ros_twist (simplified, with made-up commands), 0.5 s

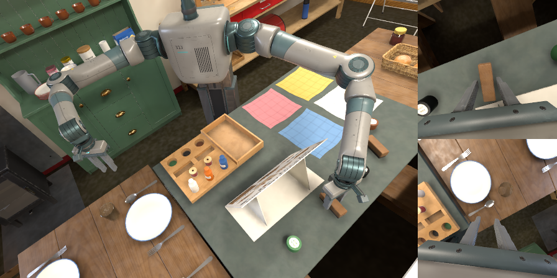R 604 -345 218, 1 0 -100, 19 -98 0, 41. L 565 600 38, 0 0 -100, 61 -79 0, 54. Base. Camera 1026 367 985, -60 -28 -75, -21 96 -19

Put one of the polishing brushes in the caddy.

right_twist: {linear: {x: 0.000, y: 0.000, z: 0.000}, angular: {x: 0.00, y: 0.00, z: 0.00}}
right_gripper: {position: 0.041}
left_twist: {linear: {x: 0.000, y: -0.001, z: -0.001}, angular: {x: 0.00, y: 0.00, z: 0.00}}
left_gripper: {position: 0.046}
cmd_vel: {linear: {x: 0.000, y: 0.000}, angular: {z: 0.000}}
